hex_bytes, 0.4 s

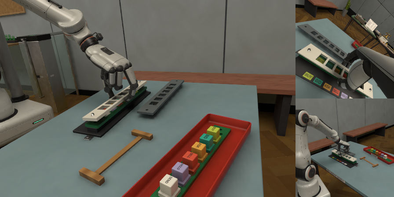R -126 271 733, 0 100 0, 91 0 -41, 51, tips 21 28 177, 34 100 178, 9 100 178, -14 61 79, -31 59 72. Base. Camera 1182, -3 37 93, 100 9 0

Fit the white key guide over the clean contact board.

8077FF866800800800BC6800800800800800800800800800800800800800800800800800800
